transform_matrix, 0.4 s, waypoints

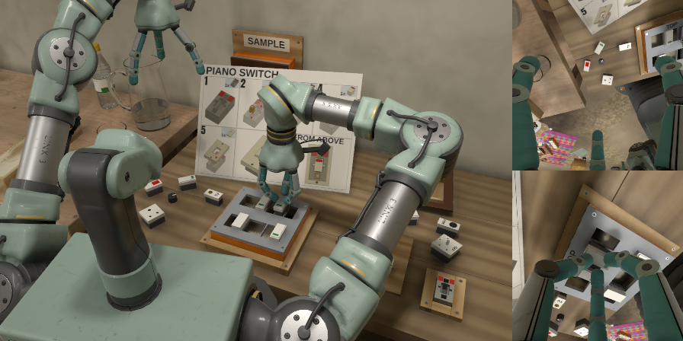R 454 -109 94, 0 0 -100, -98 22 0, 16, tips 0 -15 147, 15 9 147, -13 7 147. L 549 169 341, 0 0 -100, 0 -100 0, 142, tips 0 82 147, 71 -41 147, -71 -41 147. Base. Camera -273 -247 707, 78 21 -59, 23 -97 -4
right matrix: -0.218 -0.976 0.002 0.454 -0.976 0.218 0.000 -0.109 -0.001 -0.002 -1.000 0.094; gripper: 0.016; thumb: 0.000 -0.015 0.147; index: 0.015 0.009 0.147; middle: -0.013 0.007 0.147
left matrix: 1.000 0.000 -0.002 0.549 0.000 -1.000 0.000 0.169 -0.002 0.000 -1.000 0.341; gripper: 0.142; thumb: 0.000 0.082 0.147; index: 0.071 -0.041 0.147; middle: -0.071 -0.041 0.147
base: 0.000 0.000 0.000

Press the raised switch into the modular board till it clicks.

right matrix: -0.217 -0.976 -0.014 0.453 -0.976 0.217 -0.001 -0.109 0.004 0.014 -1.000 0.089; gripper: 0.001; thumb: 0.000 -0.007 0.147; index: 0.008 0.004 0.147; middle: -0.006 0.004 0.147
left matrix: 1.000 0.000 0.000 0.549 0.000 -1.000 0.000 0.168 0.000 0.000 -1.000 0.341
